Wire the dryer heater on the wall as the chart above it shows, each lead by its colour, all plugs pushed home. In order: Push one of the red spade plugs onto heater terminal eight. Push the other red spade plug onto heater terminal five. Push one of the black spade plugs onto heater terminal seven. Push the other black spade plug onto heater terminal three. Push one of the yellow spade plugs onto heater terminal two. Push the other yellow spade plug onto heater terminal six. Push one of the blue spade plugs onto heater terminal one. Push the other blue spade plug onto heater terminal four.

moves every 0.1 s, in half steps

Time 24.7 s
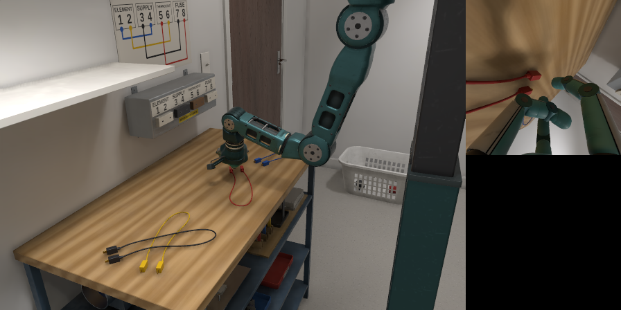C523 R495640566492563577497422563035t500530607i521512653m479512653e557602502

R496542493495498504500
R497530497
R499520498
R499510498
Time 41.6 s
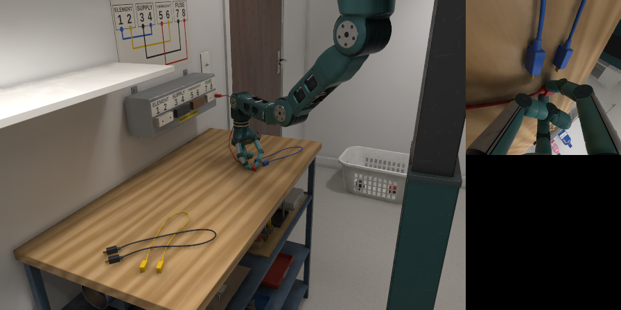C523 R513647573523578441528437428022t500530606i512507650m488507650e543586541

Ri483490489m516491489
Rm516491489
Ri484491489
hold
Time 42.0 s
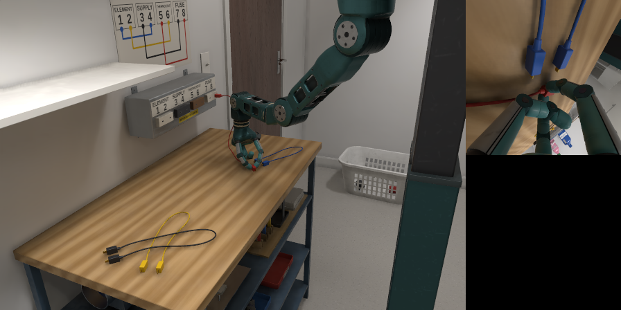C523 R513647573523578441528437428021t500530606i512507650m489506649e543586541

hold
R500488500
R498476501502502499500
R490468507505512494500
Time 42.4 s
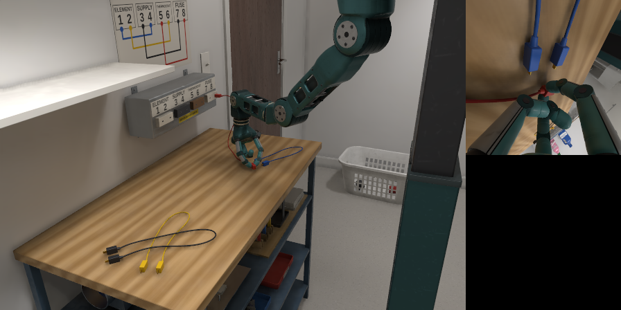C523 R513645574522578442528438427021t500530606i512507650m489506649e543586540

R481466512509524489500
R475466516517536487500
R474472518521542485500
R474474518525544486500
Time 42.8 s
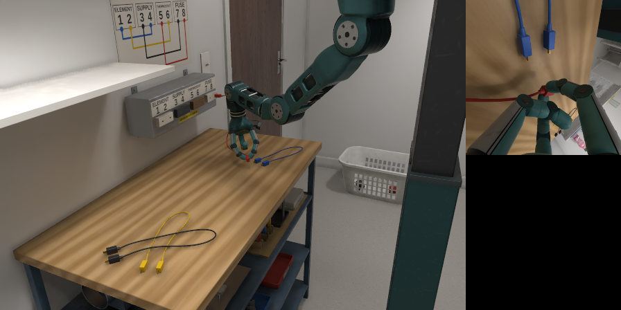C523 R508639576517582445508443418021t500530606i512507650m489506649e539584541

R476472518528544488500
R478472517528544490500
R479472519529542491500
R480472518532540495500
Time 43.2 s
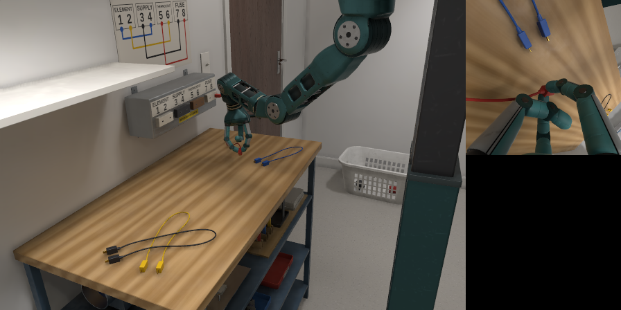C523 R503633581508591459474462411021t500530606i512507650m489506649e536583539

R480474516535540498500
R481474514537538499500
R482474516538536501500
R482474516538534503500
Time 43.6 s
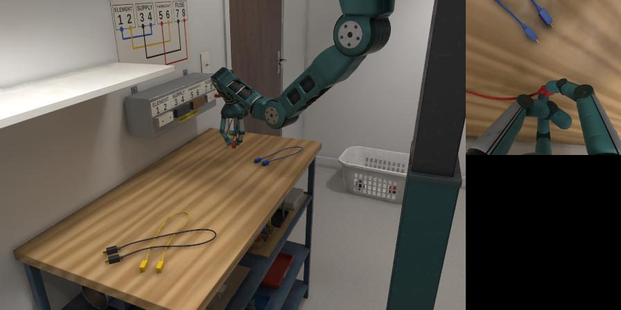C523 R498627586499599487445489417021t500530606i512507650m489506649e534585534

R482474516539534505500
R482474516542532506500
R484476515543528510500
R483476513543526512500
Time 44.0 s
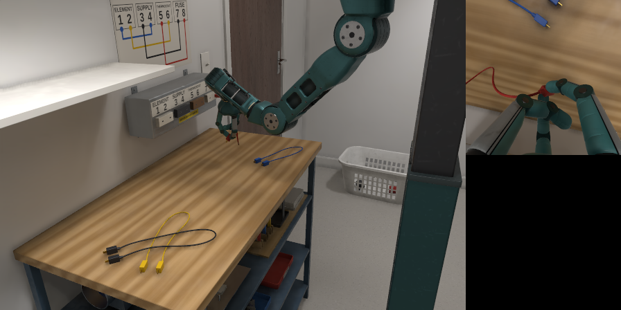C523 R494621590494598519427508432021t500530606i512507650m489506649e533588528

R483476513544526514500
R481476514544522516500
R484476515545520518500
R484476515546518520500
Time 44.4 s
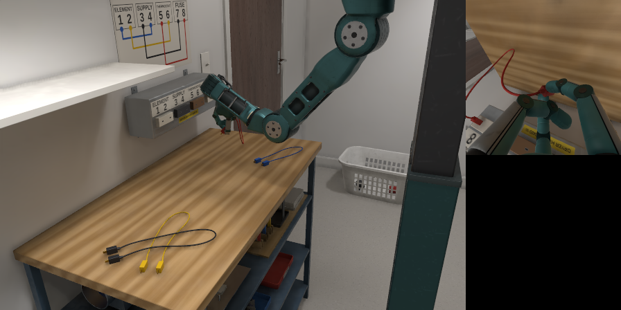C523 R491616594490587547416518448021t500530606i512507650m489506649e533592521

R484478515546516522500
R482478516547512524500
R484478515547510524500
R482476516547508526500
